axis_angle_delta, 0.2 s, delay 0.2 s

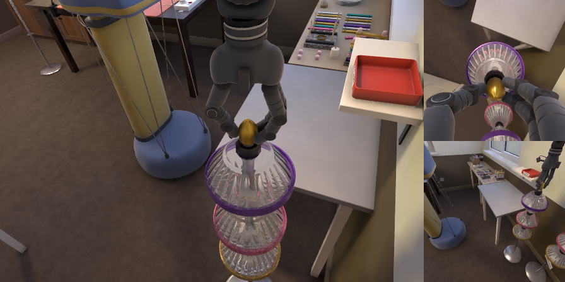R 917 -636 1141, 1 -1 -100, 93 37 0, 26, tips 0 -26 176, 15 23 178, -15 22 178. Base. Camera 1082 -972 1500, -42 56 -71, 85 51 -10

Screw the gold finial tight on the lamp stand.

position: -0.1 0.2 0.0; rotation: 0.01 0.00 -1.00 45.2; gripper: 1.2; thumb: 0.0 1.0 -0.3; index: 0.0 -0.7 -0.2; middle: 0.0 -0.7 -0.2
base: 0.0 0.0 0.0
